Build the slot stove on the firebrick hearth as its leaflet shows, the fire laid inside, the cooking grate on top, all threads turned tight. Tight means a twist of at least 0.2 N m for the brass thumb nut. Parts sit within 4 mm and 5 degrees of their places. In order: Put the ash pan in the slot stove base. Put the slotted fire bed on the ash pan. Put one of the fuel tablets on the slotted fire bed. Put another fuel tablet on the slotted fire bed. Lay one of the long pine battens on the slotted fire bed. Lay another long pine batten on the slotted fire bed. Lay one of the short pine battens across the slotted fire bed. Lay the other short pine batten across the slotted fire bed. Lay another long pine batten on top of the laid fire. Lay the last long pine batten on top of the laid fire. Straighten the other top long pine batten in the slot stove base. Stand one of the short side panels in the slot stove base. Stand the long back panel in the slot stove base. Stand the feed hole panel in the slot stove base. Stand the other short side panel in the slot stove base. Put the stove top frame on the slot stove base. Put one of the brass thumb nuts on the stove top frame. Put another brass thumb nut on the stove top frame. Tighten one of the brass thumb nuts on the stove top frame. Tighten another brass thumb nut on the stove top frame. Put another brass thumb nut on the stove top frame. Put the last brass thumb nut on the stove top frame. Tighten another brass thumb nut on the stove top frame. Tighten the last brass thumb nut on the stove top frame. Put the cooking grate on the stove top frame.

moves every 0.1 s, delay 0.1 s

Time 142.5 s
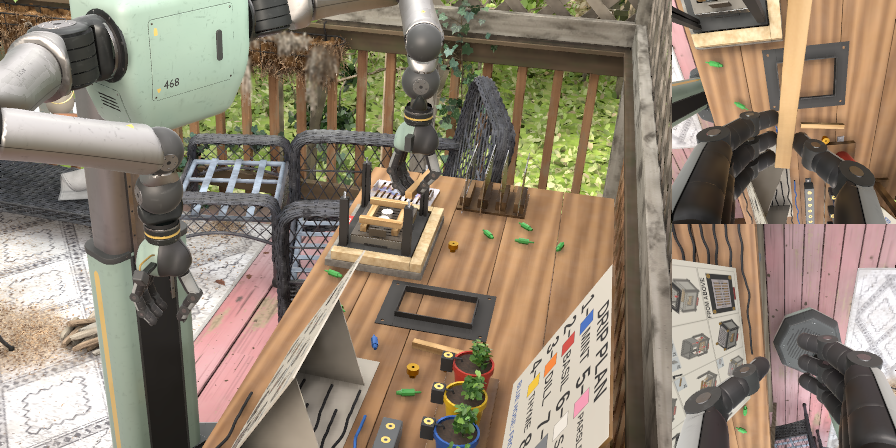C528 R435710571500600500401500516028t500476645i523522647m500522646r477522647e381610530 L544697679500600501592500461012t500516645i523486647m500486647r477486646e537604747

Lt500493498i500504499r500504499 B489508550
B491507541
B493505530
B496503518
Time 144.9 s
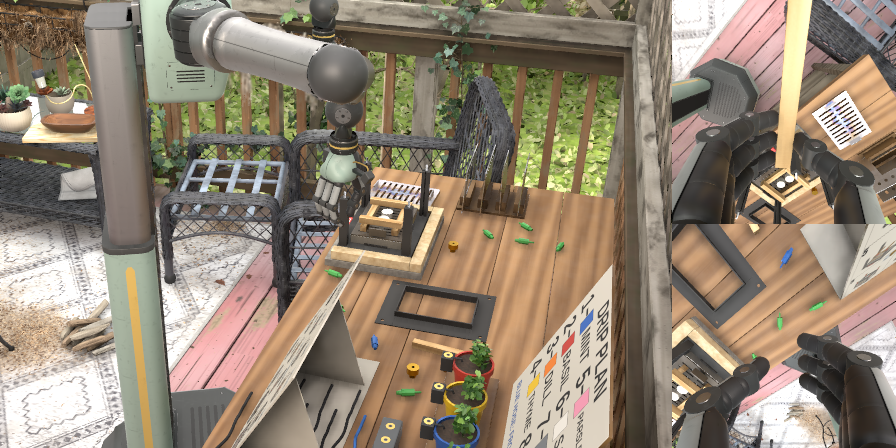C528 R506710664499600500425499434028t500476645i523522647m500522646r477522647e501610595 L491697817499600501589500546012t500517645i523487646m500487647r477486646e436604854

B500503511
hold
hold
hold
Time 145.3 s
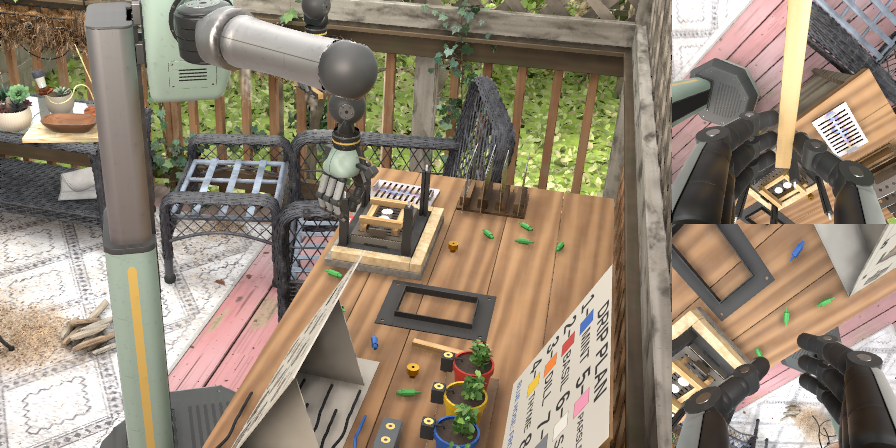C528 R507710667499600500427500432028t500476645i523522647m500522646r477522647e506610600 L487697820499600501587500549012t500517645i523487646m500487647r477486646e430604857

hold
hold
R508508493500498500500 L505503486500504500500
R519517484500495500500 L513507470500508500500
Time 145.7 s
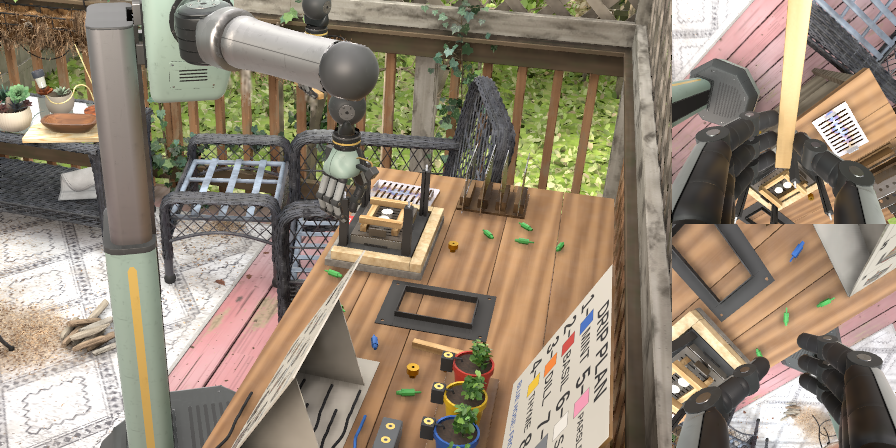C528 R508711667499600500428500431028t500476645i523522647m500522646r477522647e505611600 L488697818499600501588500547012t500517645i523487646m500487647r477486646e432604856

R527524476500494500500 L519510457500512500500
R532528472500493500500 L522512451500513500500i500502500r500502500
R533530471500492500500 L523512449500514500500e555499475
R532529473501491499500 L522512450500514500500e553501472
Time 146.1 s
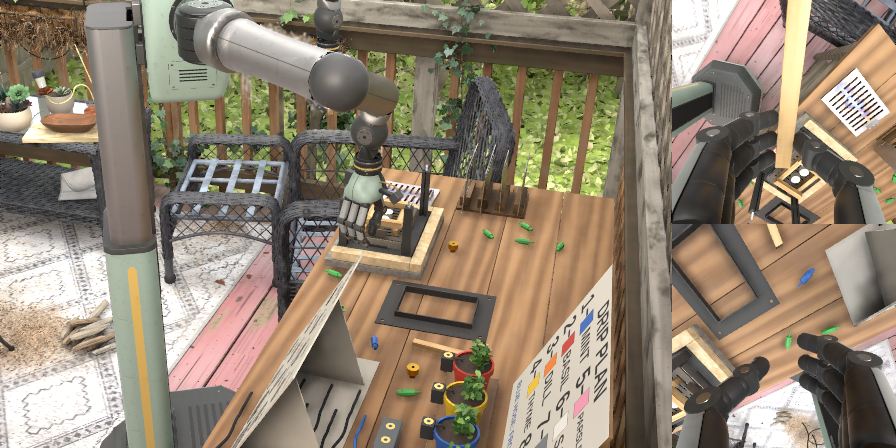C528 R522723656499600500436499424028t500476645i523522647m500522646r477522647e501615596 L498703798499600501596501530012t500516645i523486647m500486647r477486647e453604848

R531529473501491499500 L521512450499514500500m500504498e551503468
R531528474500492499500 L521512450499514499500t500496498i500502499r500502499e547506465
R532528475500492499500 L520512452500514499500m500503498e543508463
R532529474500492500500 L521513451499514499500m500503499r500501500e540509460
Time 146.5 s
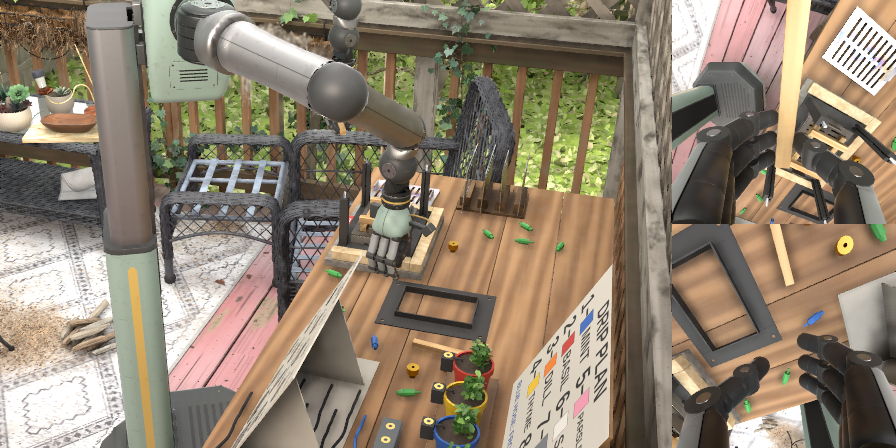C528 R536736644499600500446500416028t500476645i523522647m500522646r477522647e502619596 L507708777499600501600501508012t500517645i523486647m500487647r477486646e474606833

R532528474500492499500e511509514 L522512452499513500500t500495499r500501500e536507457
R531527475500492499500 L521513452499514500500t500492497i500503499m500505498r500503499
R529524478500493499500 L521513451499514499500t500491497i500504499m500506498r500504498
R523521481500494499500 L520515454500513499500t500492497
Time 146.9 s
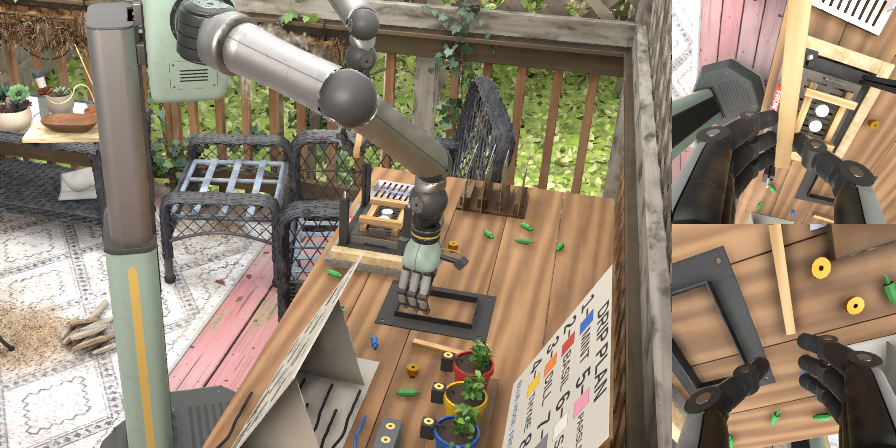C528 R550749633499600501456500410028t500476645i523522647m500522646r477522647e506624602 L518715755499600500599501488012t500516645i523486646m500486647r477486646e489610814

R517515486500495499500 L518523458500512499500
R511510491500497499500 L514533465499510499500m500505498r500503499
R505504496 L510539477499507499500i500503499
L505539490t500493498
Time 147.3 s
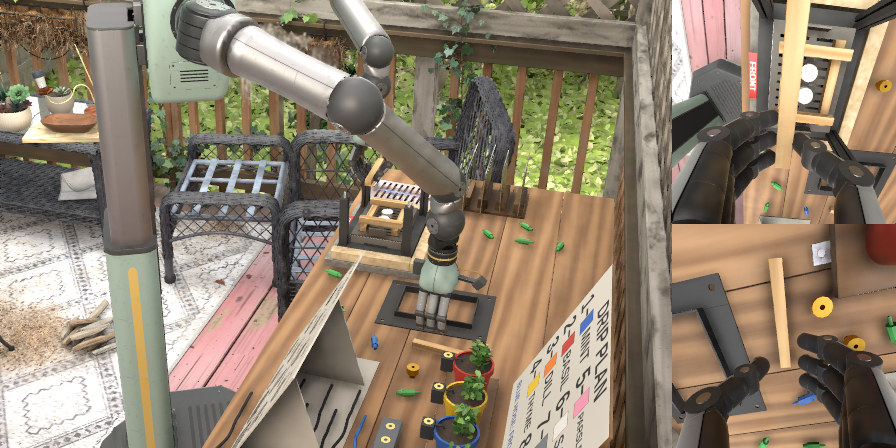C528 R556754628499600501461501408028t500476645i523522647m500522646r477522647e508627606 L524726740499600500596501473012t500516645i523486647m500487647r477486646e495616799

L501532497500501499500
L499522501
L498511501
hold
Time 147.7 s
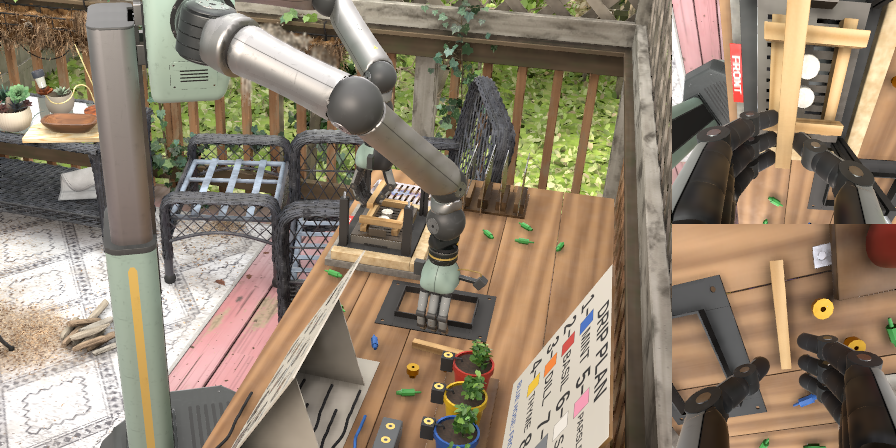C528 R556754628500600501461501408028t500476645i523522647m500522646r477522647e508627606 L525739738499600500596501472012t500516645i523486647m500487647r477486646e496626793

L499499501t500494498m500504499r500502500
hold
Li500502499
Lt500495498
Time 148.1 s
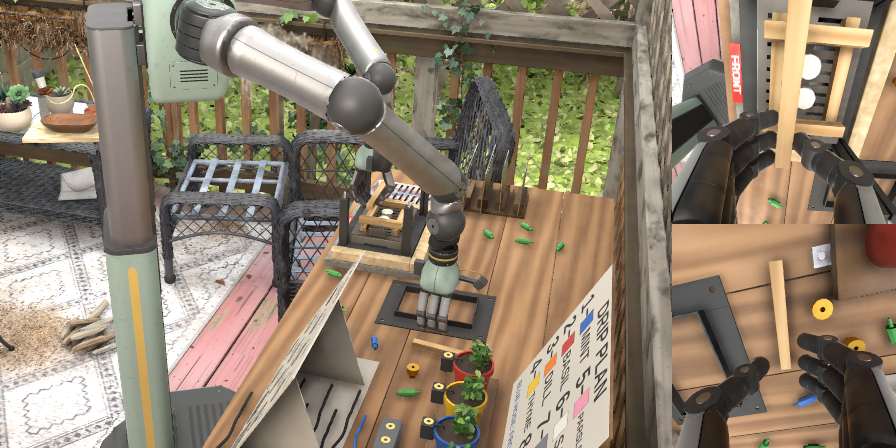C528 R556754628500600501461501408028t500476645i523522647m500522646r477522647e508627606 L525739738500600500596501472012t500516645i523486647m500486647r477486647e496626793

R498499502 L498499502
L498500503t500496498
Lr500502499
hold
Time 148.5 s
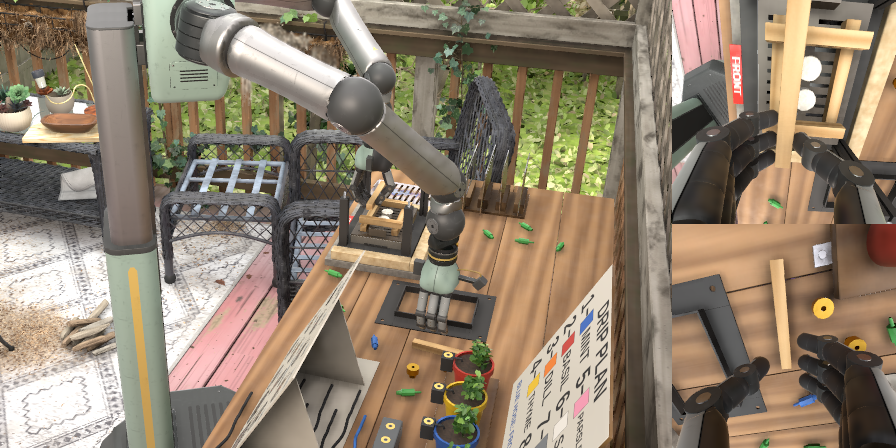C528 R556754629500600501461501408028t500476645i523522647m500522646r477522647e508627606 L525739739500600500596500472012t500516645i523486646m500486647r477486647e496626793

Lt500494498
Lt500492497i500503499m500505498r500503499
R496505502 L499503501t500491497i500504499r500504499
R492518503 L500511504m500506498
R490527504499499500500 L500515504
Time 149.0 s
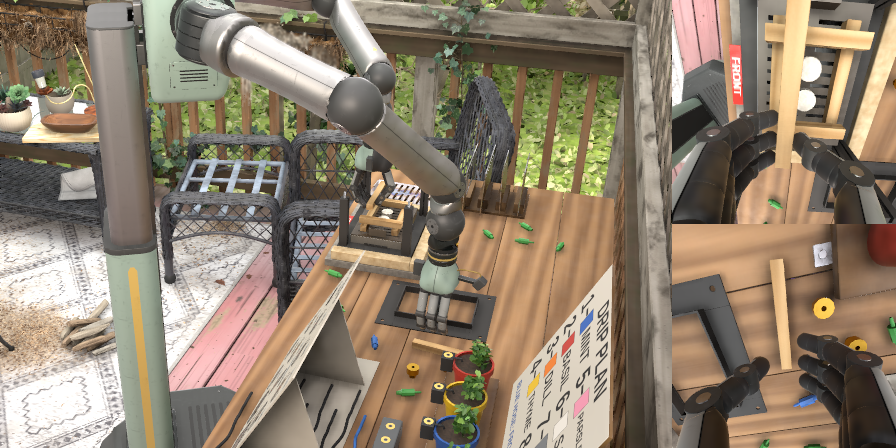C528 R555756629500600501461501408028t500476645i523522647m500522646r477522647e509630607 L525740739500600500596500472012t500516645i523486646m500487647r477486646e496627793

R491527504 L499513503t500492497
R494523503t500504500i500496500m500497500r500496500 L499509501t500496499i500502499m500503499r500502499
R496517501t500505500i500494500m500496500r500495500 Lt500500499i500500499m500501500r500500499
R498509501t500505500m500496500r500495500 L498500500t500501500i500499500m500499500r500499500
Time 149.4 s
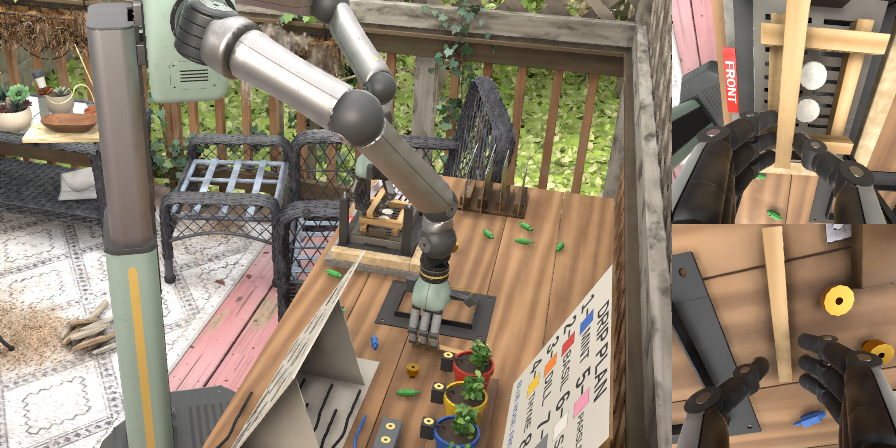C528 R552768630499600500462500408025t500478645i523520647m500521646r477520647e509637611 L526746740499600500596501472012t500516645i523486647m500486647r477486646e495630792

R498503500t500505500i500494500m500496500r500495500 Li500499500m500499500r500499500
Rt500505500m500496500r500496500 Lt500501500i500499500m500498500r500499500
Rt500501500i500499500m500500501r500499500 Lt500501500i500498500r500498500
Rt500507497i500496498m500497499r500496498 Lt500505500i500496500m500496500r500496500
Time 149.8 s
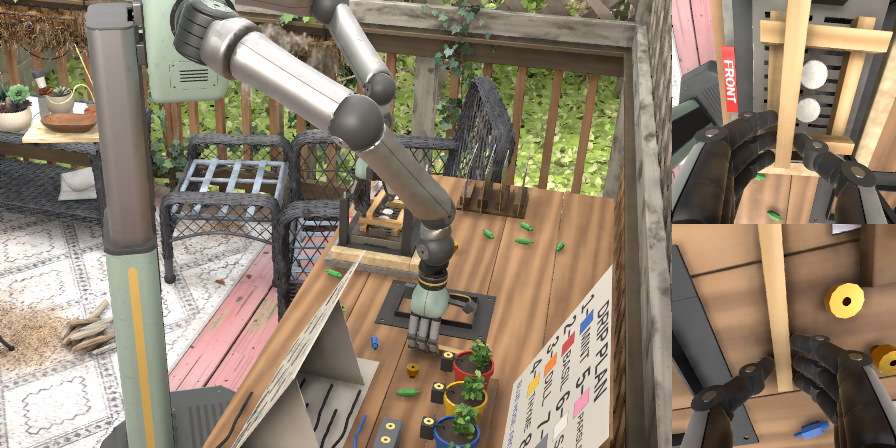C528 R552770630500600500462500408017t500482645i523515647m500516646r477515647e509637612 L525746740500600500596500472015t500518645i523485646m500485647r477485646e495630792

Rt500513495i500492497m500494498r500493498 Lt500504500i500496500r500496500
Rt500515493i500491496m500493497r500492497 Lt500503500i500496500m500496500
Rt500513494 Lr500498500
Rt500513495i500491497m500494498r500492497
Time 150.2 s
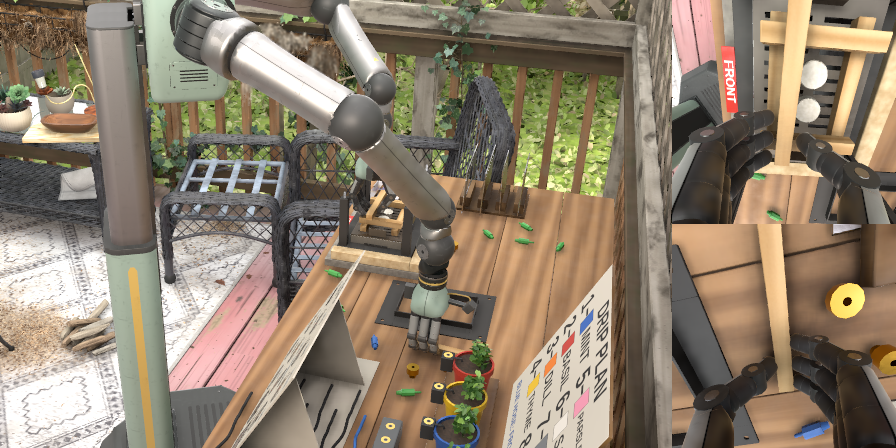C528 R552770630500600500462500408012t500485644i523514646m500514646r477514646e509637612 L526746740500600500596501472023t500521645i523481646m500481647r477481646e495630792

R499490501t500512495
R499475501
R497462504500502500500 L498491502
R492455512500504500500i500492497 L496477504499499500500e501483509
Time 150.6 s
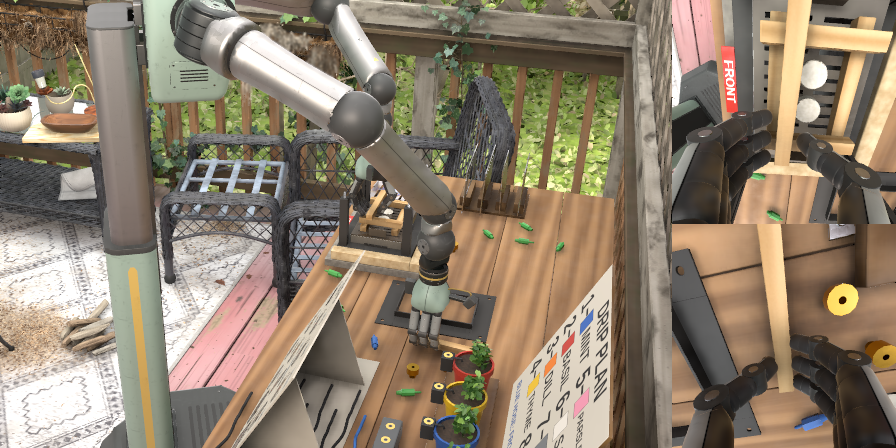C528 R552763630500600500461500408012t500485644i523513646m500514646r477514646e508631607 L525745740499600500596501472024t500522645i523480646m500480647r477480646e496629793

R485459523500508500500 L488472514499498499500
R478470535500512500500 L475480529500495499500
R474480544500514500500e504495504 L467489539500493500500t500496500i500503500m500504499r500503500
R473485547500515500500e508498510 L465492543500493501500t500497499i500501500m500503499r500501500
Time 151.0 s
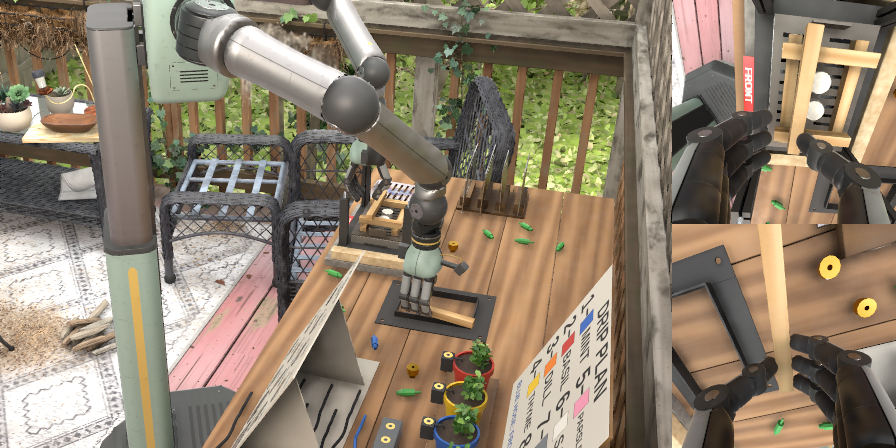C528 R545748642501600500449501414012t500485644i523514646m500514646r477514646e507625603 L518736748501600500597499477024t500522645i523480646m500480647r477480646e492622807

R473488547500516500500 L466494543500493501500t500488495i500506498m500508497r500506498
R473488547500516501500 L468495545500493500500t500498500i500502500m500502500r500502500
R474488547500516501500t500511495m500495498 L474494547500493500500t500495499i500503500m500502500r500503500
R475487548500517500500 L482493551500492500500t500490497i500506499m500505499r500506499
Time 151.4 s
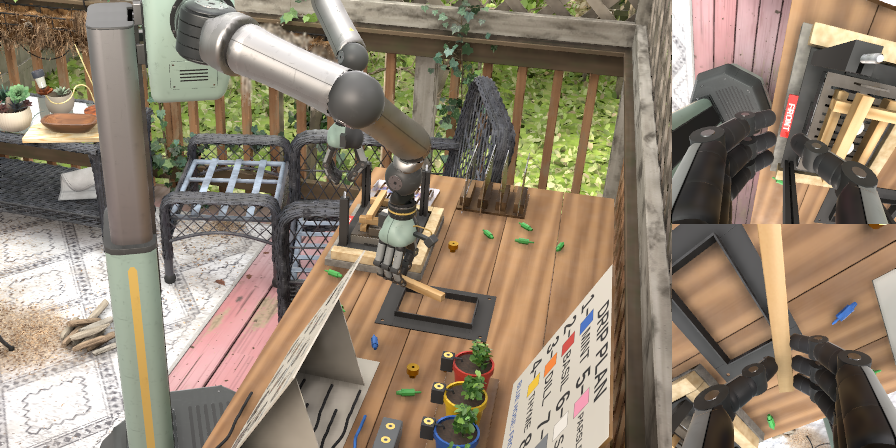C528 R534742662500600500430500429012t500485644i523514646m500514646r477514646e511626609 L505733767501600500599499487012t500515643i523484646m500485646r477484646e480620827

R479487549500517500500 L492493553500491500500t500503501i500499500m500499500r500499500e468489535
R483487552500517500500 L499494555501491500500t500504502i500499501m500498501r500499501e470487530
R487487553500517500500e519502540 L506494554500492500500t500507503
R491486551500517500500 L511494552500493501500
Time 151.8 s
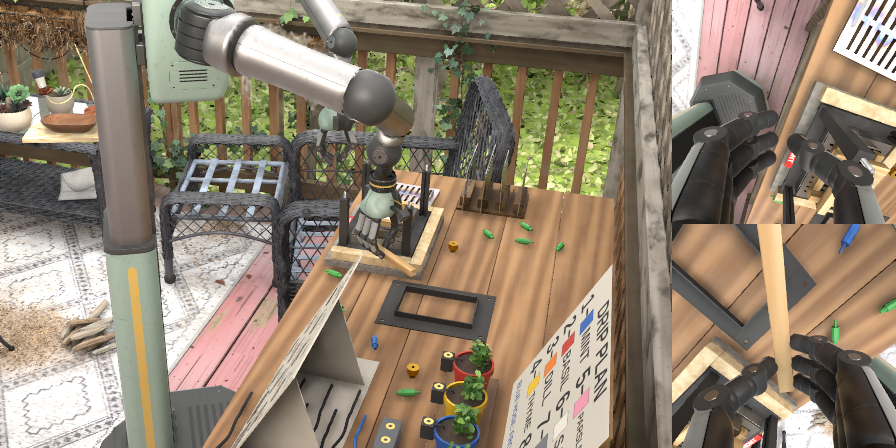C528 R526737683500600500414500448012t500485644i523513646m500514646r477514646e518628623 L502731790501600500600499500012t500515644i523484646m500485646r477485646e466615840

R496486552501518500500 L516493551500492500500
R499487551501518500500 L519493548500492500500
R504486551500517500500 L520493546501493500500
R508487551500516500500e509493551 L520494542501494500500
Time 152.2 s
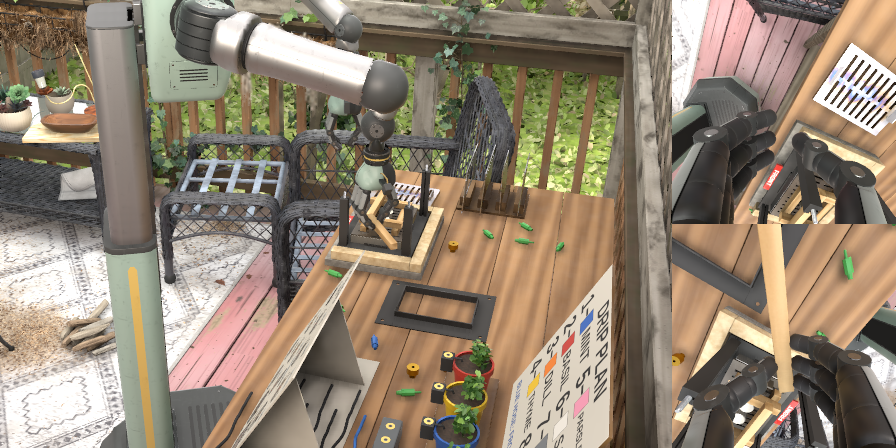C528 R525732704500600500405500470012t500485644i523513646m500514646r477514646e522629637 L509729810500600499599500511015t500517645i523484647m500484647r477484647e460613845

R512487550500516500500e507486553 L517495534500495499500
R515487550501516500500 L513496524500496499500
R516487548501516500500 L507497512
R516487547500516500500e496489553 L502498503
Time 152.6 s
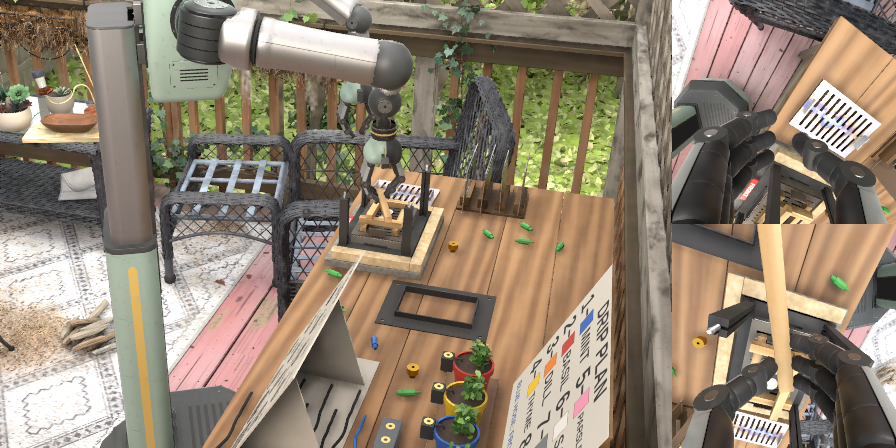C528 R531726729500600500400500497012t500485644i523513646m500514646r477514646e525626664 L517727826501600499598499519015t500517645i523484647m500484647r477484647e458612846

R517488547500516499500e492487555
R518488548500516499500e487489557
R515499542501514500500e484497553
R511514531501510499500
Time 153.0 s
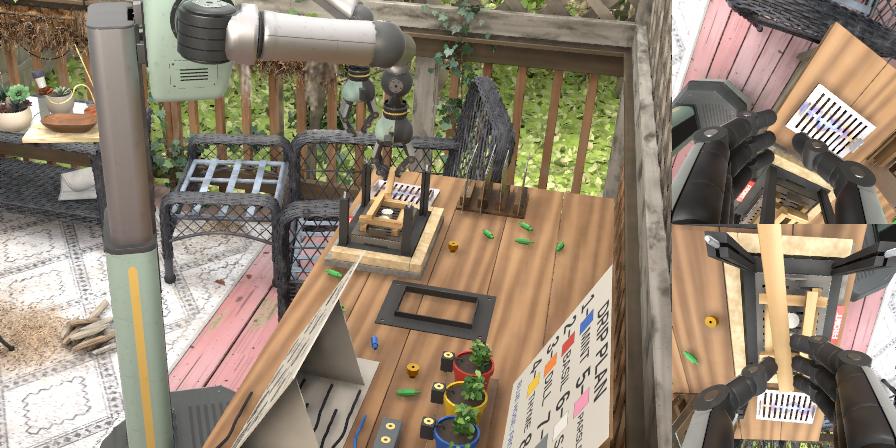C528 R540722750500600500402500521012t500485644i523513646m500514646r477514646e520621688 L517727826501600500598499519015t500517645i523484647m500484647r477484647e458612846

R506523517500506499500 L500498498
R502523505
R500515499
hold
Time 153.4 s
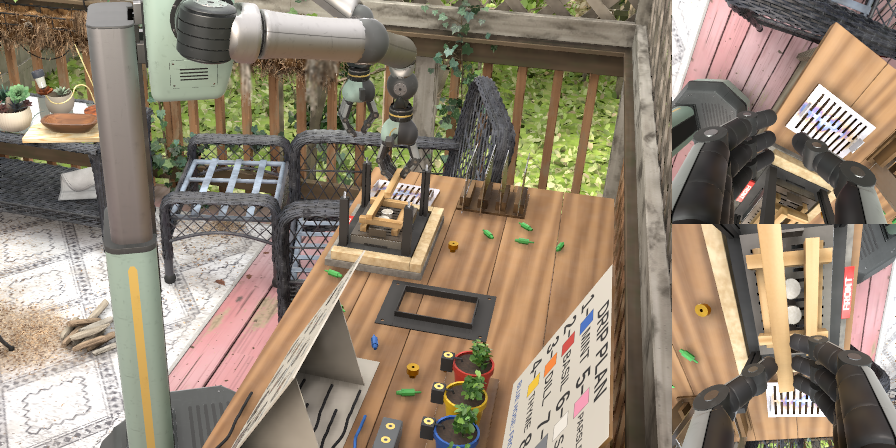C528 R542731757500600500404500528012t500485644i523513646m500514646r477514646e515627696 L517727827501600500598499519015t500517645i523484647m500484647r477484647e459612846

hold
R499499498
Rt500512496m500494498
hold
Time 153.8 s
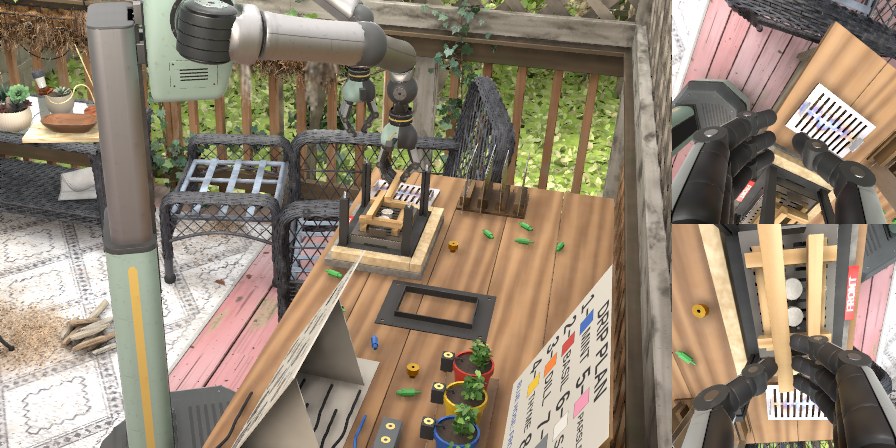C528 R542732757500600500404500528012t500485644i523513646m500514646r477514646e515628696 L517727826501600500598499519015t500517645i523484647m500484647r477484647e459612846

hold
R499499496 L499499497
R499499495 L499499496
Rt500510496m500495498r500493498
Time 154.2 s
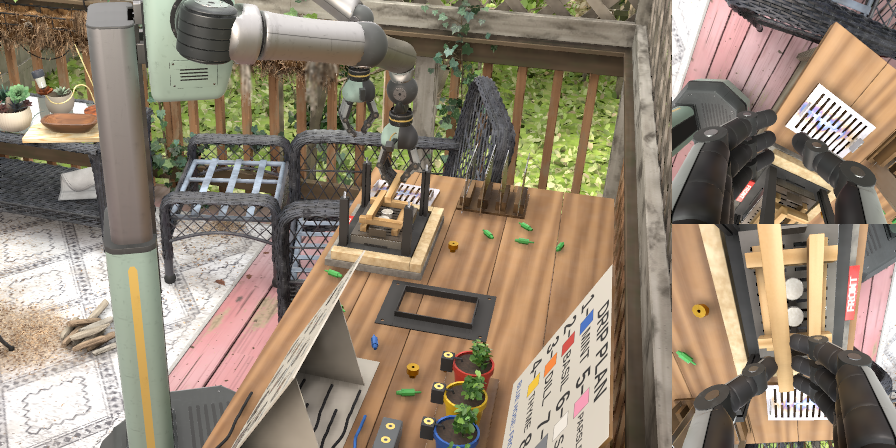C528 R543732757500600500404500528012t500485644i523513646m500514646r477514646e515628695 L517727826501600500598499519015t500517645i523484647m500484647r477484647e459612845

Rt500509497i500493498
R498499499r500494498
Rt500508497m500496499
R497494493i500494498r500495498
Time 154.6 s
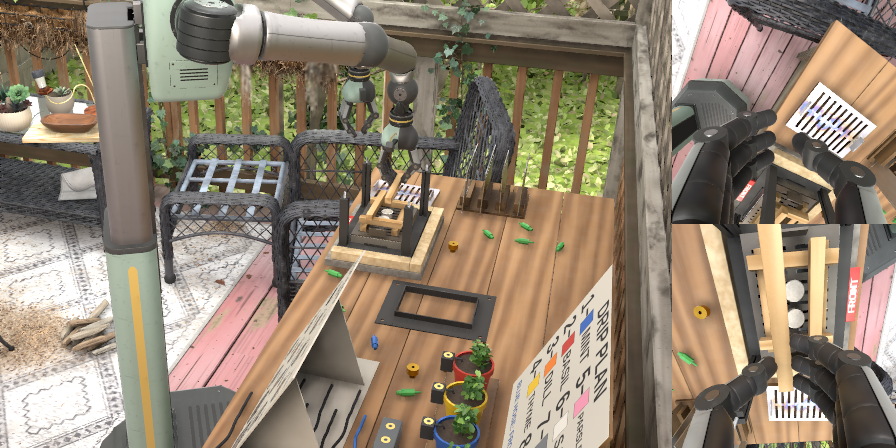C528 R543732757500600500404500528012t500485645i523513647m500514646r477514646e515628695 L517727826501600500598499519015t500517645i523484647m500484647r477484647e459612845

R496484483500501500500t500507497i500495498m500497499
R496486476
R496500474501501501500t500506498r500496499
R496518481
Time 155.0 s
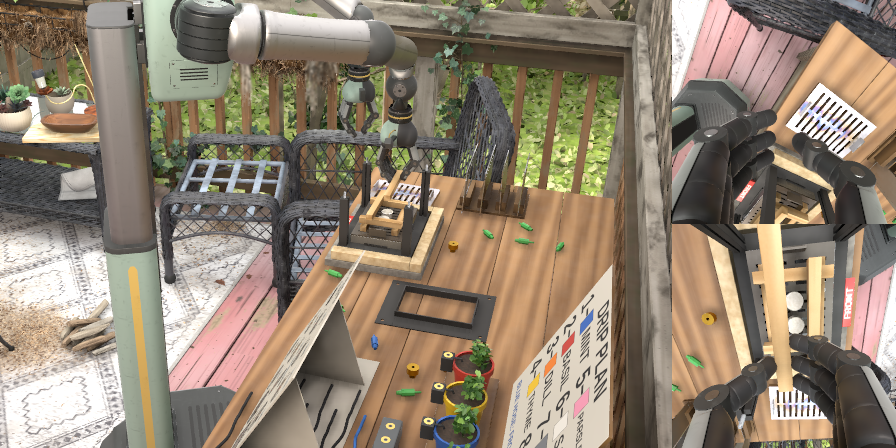C528 R541728750500600500404500529012t500484645i523513647m500514646r477514646e520625685 L517727826501600500598499519015t500517645i523484647m500484647r477484647e459612845

R498532490t500507497
R499534498
R499527500
R498519500500500500500
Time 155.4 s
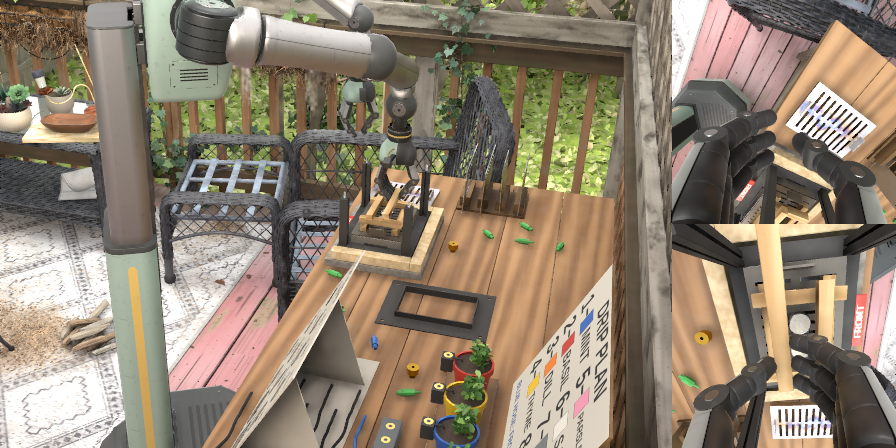C528 R541739746499600501404499529012t500484645i523513647m500514646r477514647e519632685 L517727826501600500598499519015t500517645i523484647m500484647r477484647e459612845

R498513498
R499507497t500504499i500497499m500498499r500497499
R499503498t500500501i500499500m500499500r500499500
R499501499t500499500i500501500m500501500r500501500
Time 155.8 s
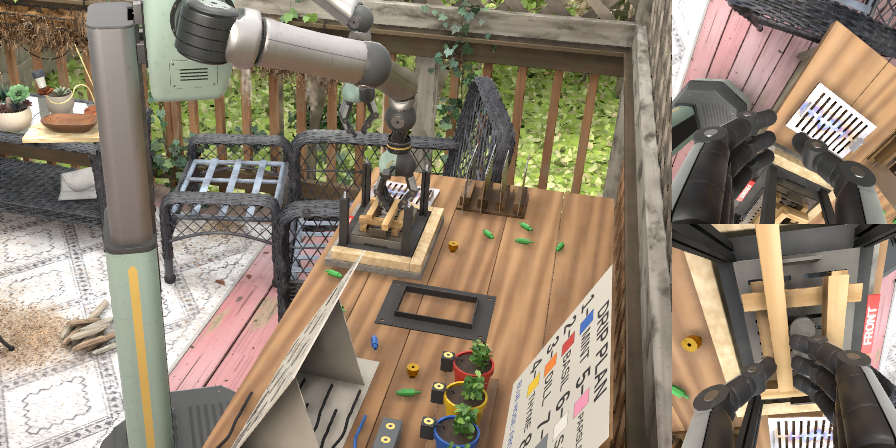C528 R541746746499600500404499530013t500484645i523513646m500514646r477514647e517636687 L517727826501600500598499519015t500517645i523484647m500484647r477484647e459612845

hold
Rt500499499i500502500m500502500r500502500
Ri500502500m500502500
Rt500496500i500504500m500504500r500504500
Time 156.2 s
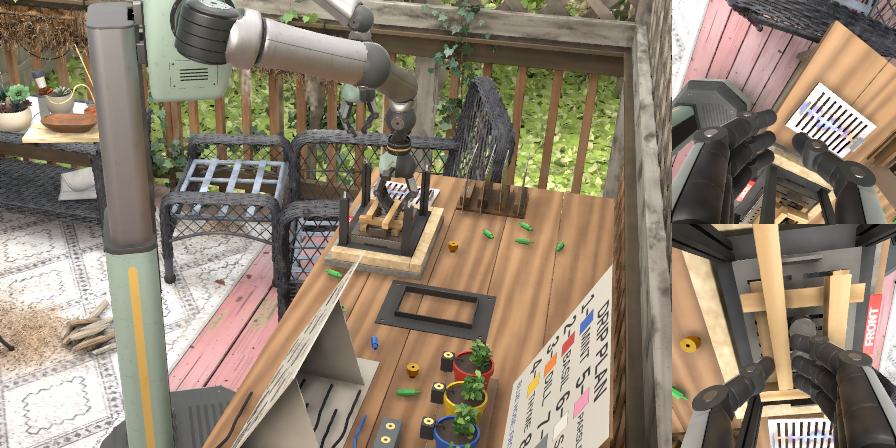C528 R541746746499600500404499529016t500482645i523515647m500516646r477516647e517636687 L517727826501600500598499519015t500517645i523484647m500484647r477484647e459612845

Rm500503500
Rt500497500i500504500
Rm500502500
hold
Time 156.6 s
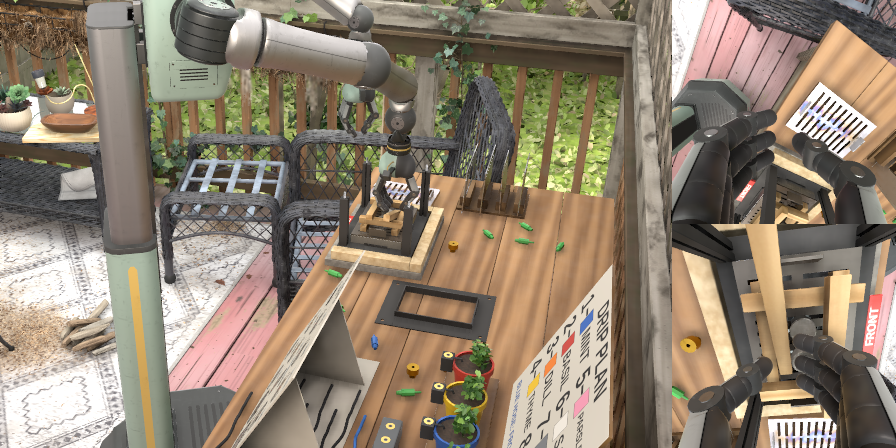C528 R541746746499600501404499529022t500479645i523518647m500518646r477519647e517636687 L517727826501600500598499519015t500517645i523484647m500484647r477484647e459612845

hold
hold
hold
hold
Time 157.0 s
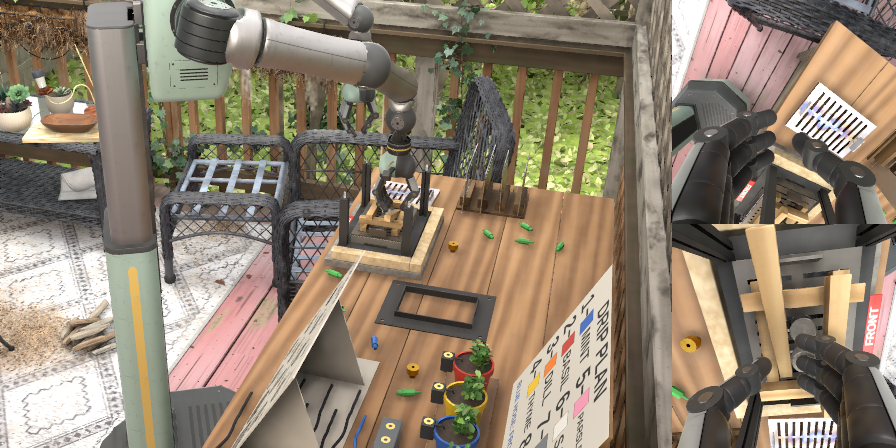C528 R541746746499600501404499529024t500479645i523520647m500520646r477520647e517636687 L517727826501600500598499519015t500517645i523484647m500484647r477484647e459612845

hold
hold
hold
hold
hold
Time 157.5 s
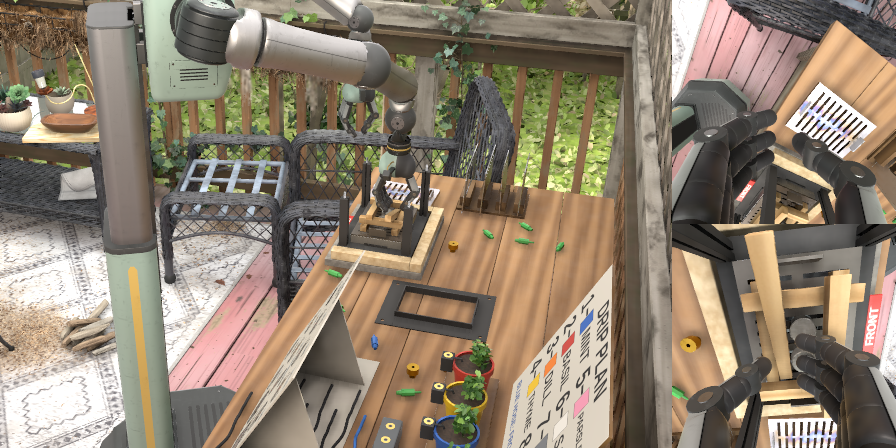C528 R541746746499600501404499529024t500479645i523520647m500520646r477520647e517636687 L517727826501600500598499519015t500517645i523484647m500484647r477484647e459612845

hold
hold
hold
hold
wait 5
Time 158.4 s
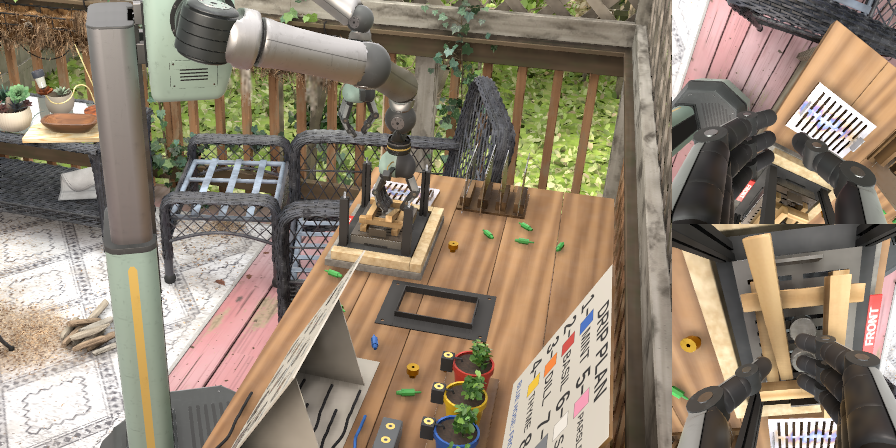C528 R541746746499600501404499529024t500479645i523520647m500520646r477520647e517636687 L517727826501600500598499519015t500517645i523484647m500484647r477484647e459612845

hold
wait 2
R498497495496499501500
R497494491492498502500
R497492489490498502500
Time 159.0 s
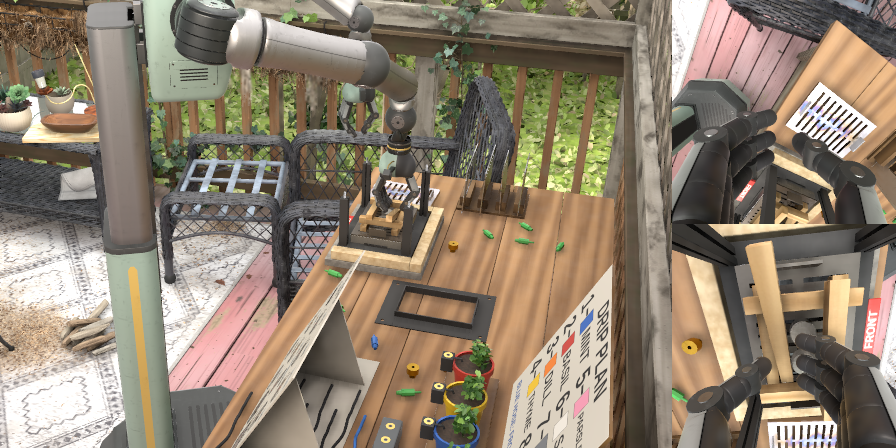C528 R541746745498600497404499528024t500479645i523520647m500520646r477520647e516636689 L517727826501600500598499519015t500517645i523484647m500484647r477484647e459612845

R496492488490498502500
R496492488490498502500
R496492488490498502500
R496493488490498503500
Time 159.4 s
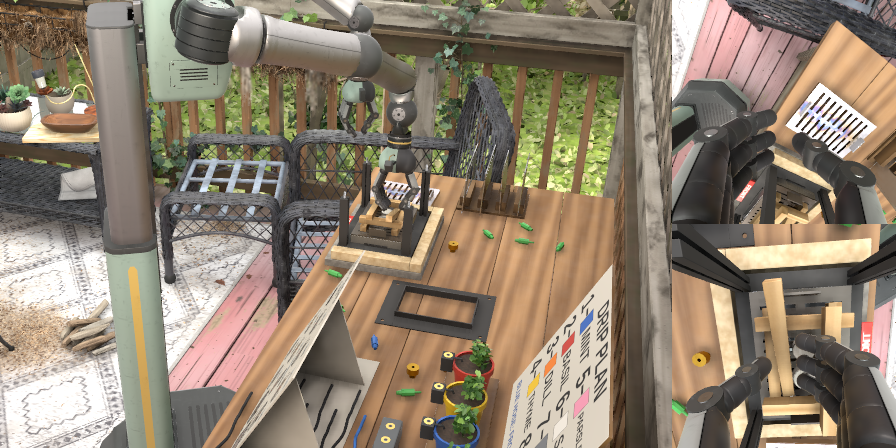C528 R540742740495598480403500525024t500479645i523520647m500520646r477520647e511634699 L517727826501600500598499519015t500517645i523484647m500484647r477484647e459612845

R496493489490498503500
R496494491493498502500e481505525
R496495493495499501500e486502517
R498496494e491502511
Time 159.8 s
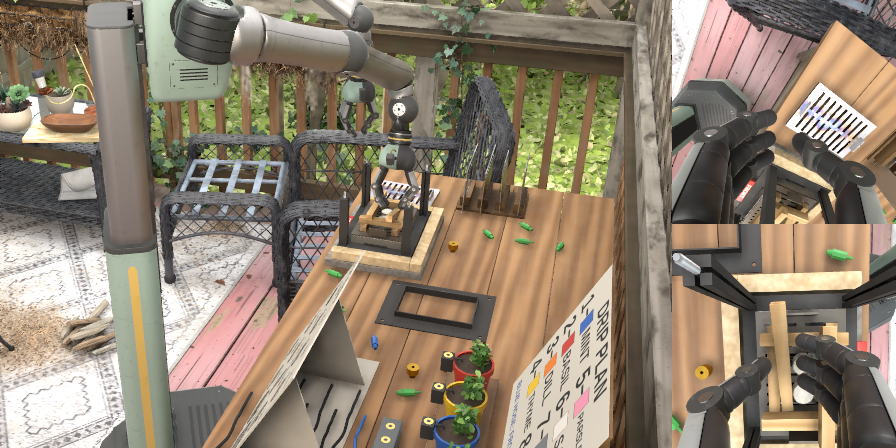C528 R539741737492595469403499523024t500479645i523520647m500520646r477520647e504636709 L517727826501600500598499519015t500517645i523484647m500484647r477484647e459612845

Re494503506
hold
hold
hold
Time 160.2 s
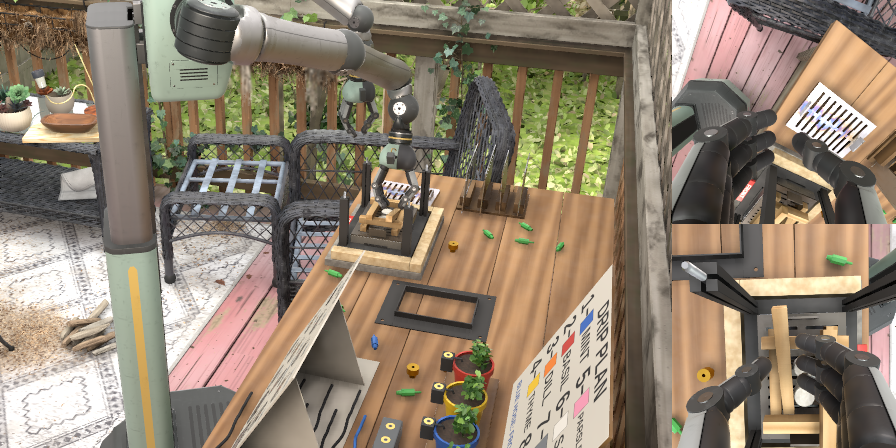C528 R539740736492595468403499523024t500479645i523520647m500520646r477520647e504636709 L517727826501600500598499519015t500517645i523484647m500484647r477484647e459612845

hold
R497498497
R496498497
hold
hold
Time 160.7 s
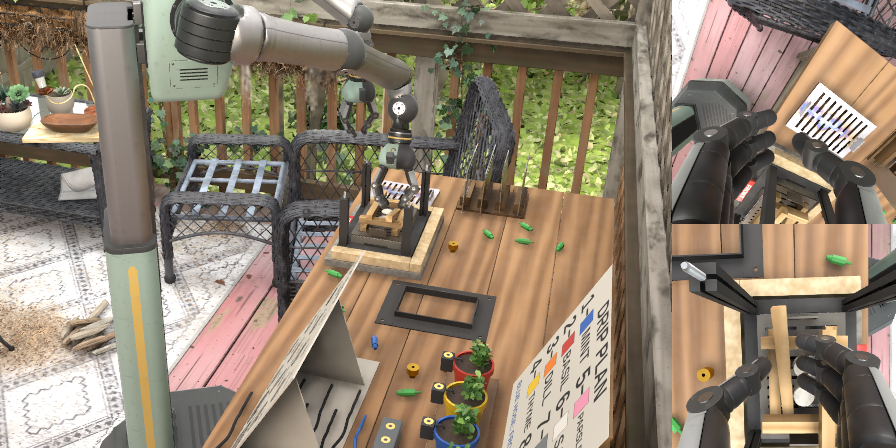C528 R538740737492595468403499523024t500479645i523520647m500520646r477520647e504635709 L517727826501600500598499519015t500517645i523484647m500484647r477484647e459612845

hold
R498505496499500500500e490507509
R499511496499500499500i500499500r500499500e494497509
R497508495499500500500t500504501i500495500m500497501r500495500e499489505
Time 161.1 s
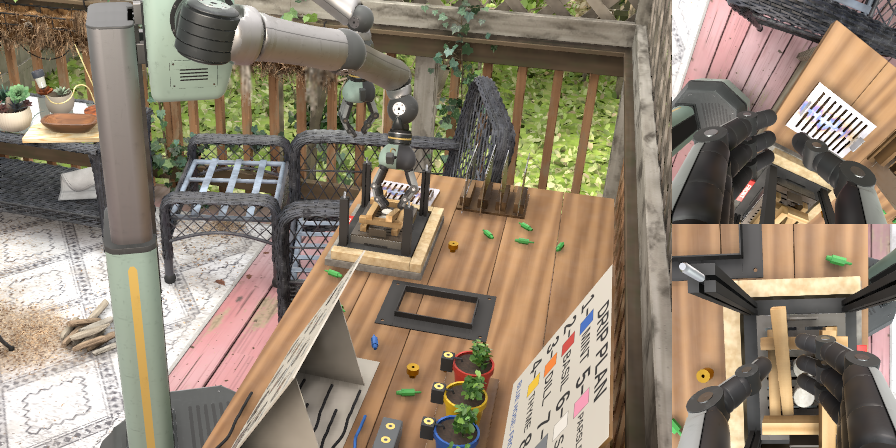C528 R539741736492594468403499523024t500479645i523520647m500520646r477520647e503636710 L517727826501600500598499519015t500517645i523484647m500484647r477484647e459612845

R497502492t500504501m500496501r500494500
Rt500505500i500495500
Rt500502500i500499500m500499500r500499500
Rt500508498i500496499m500496499r500496499
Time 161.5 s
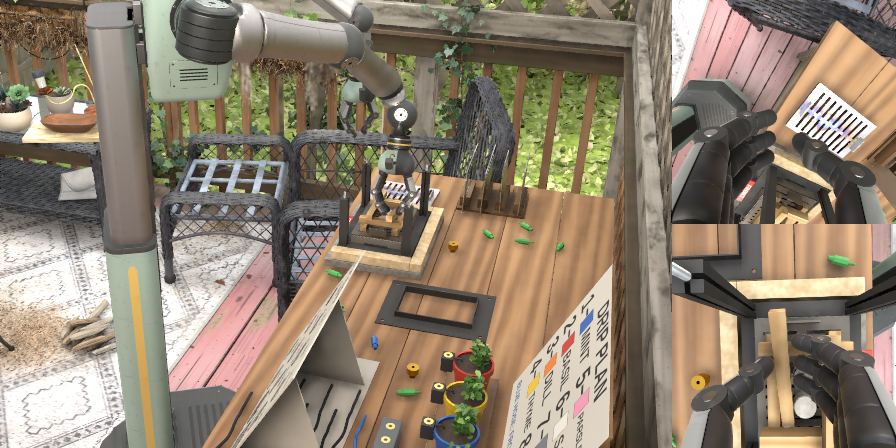C528 R538744735492594467403499523017t500482645i523515647m500517647r477514647e504633711 L517727826501600500598499519015t500517645i523484647m500484647r477484647e459612845

Rt500502500i500499500r500499500
Rt500505498i500497499r500497499
Rt500504498i500497499m500497499
hold
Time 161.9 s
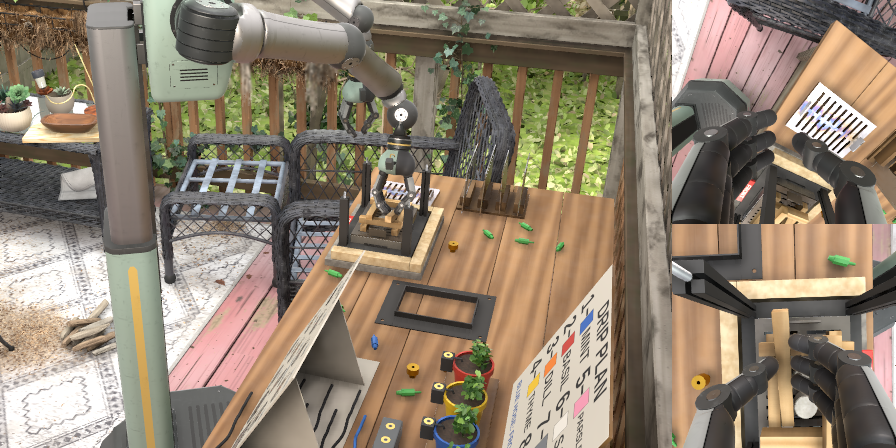C528 R538744735492594467403499523011t500486645i523513646m500514646r477513647e504633711 L517727826501600500598499519015t500517645i523484647m500484647r477484647e459612845

Rt500499500i500501500m500501500r500502500
Rt500493502i500506501m500505501r500506501
Rt500490502i500509501m500508501r500508501
hold
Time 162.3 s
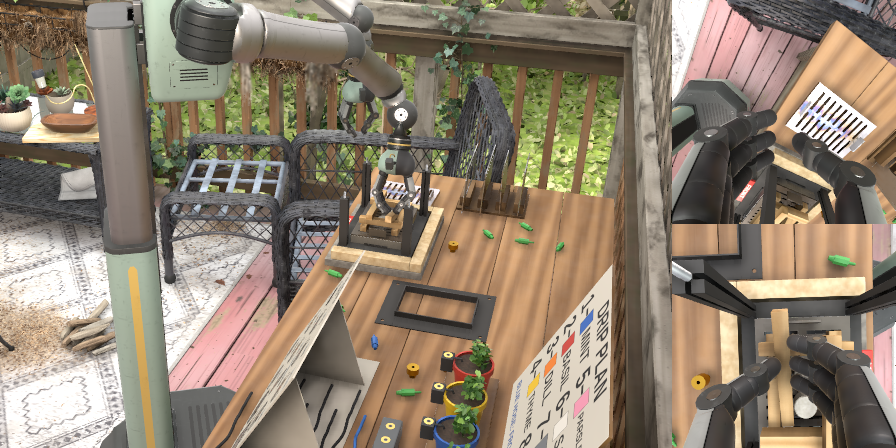C528 R538744735492594467403499523012t500485644i523514646m500515646r477515646e504633711 L517727826501600500598499519015t500517645i523484647m500484647r477484647e459612845

Rm500504500r500504500
hold
hold
R498499496
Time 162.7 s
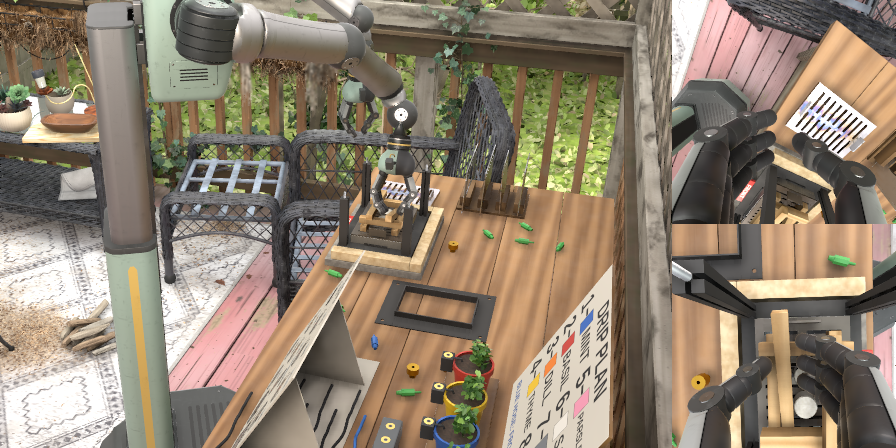C528 R538744735492594467403499523023t500479645i523520647m500520646r477520647e504633711 L517727826501600500598499519015t500517645i523484647m500484647r477484647e459612845

R498499495503500499500
R499498497505501499500
R500500497505501499500e511501487
R499503498t500503500i500497500m500498500r500497500
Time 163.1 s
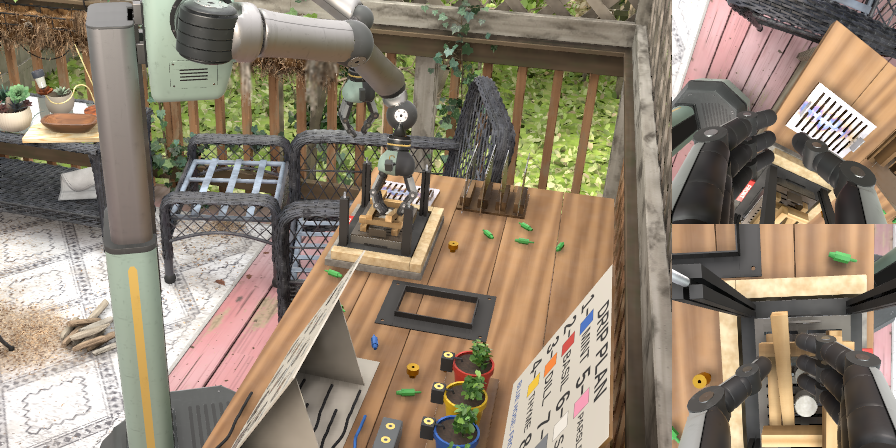C528 R538744735493596472403500524024t500479645i523520647m500520646r477520647e509630705 L517727826501600500598499519015t500517645i523484647m500484647r477484647e459612845

R498505498501500500500t500506500i500495500m500495500r500495500
R499505499501500500500i500495500r500495500
Ri500495500m500495500r500495500e496510502
Rt500504498i500498499m500498499r500497499
